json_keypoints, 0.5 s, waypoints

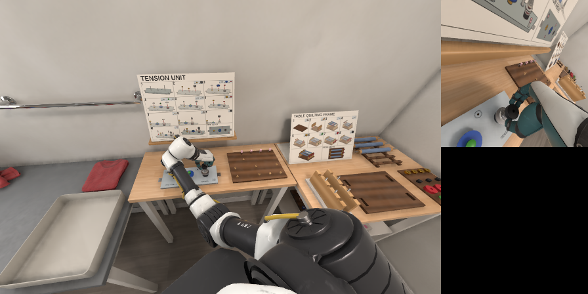R 520 -296 889, 1 0 -100, -5 -100 0, 30, tips 15 22 124, 24 67 125, 6 67 125, -10 41 57, -22 41 52. Base. Head -37 41. Camera 70 -53 1483, 59 -45 -67, -60 -80 1
{"arm": {"points": [519.1, -296.0, 1008.7, 520.9, -270.7, 888.8, 518.7, -320.5, 888.6], "thumb": [14.6, 22.5, 124.5], "index": [23.7, 67.3, 125.3], "middle": [6.1, 67.4, 125.1], "ring": [-9.8, 40.6, 57.0], "little": [-22.0, 41.2, 52.0]}, "base": [0.0, 0.0, 0.000], "head": [-0.642, 0.719]}

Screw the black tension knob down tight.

{"arm": {"points": [519.9, -295.9, 1008.3, 521.5, -267.3, 888.4, 519.1, -323.5, 888.1], "thumb": [14.5, 20.4, 124.3], "index": [23.7, 72.2, 125.4], "middle": [6.1, 72.0, 125.2], "ring": [-9.8, 41.5, 62.6], "little": [-21.1, 39.2, 56.5]}}
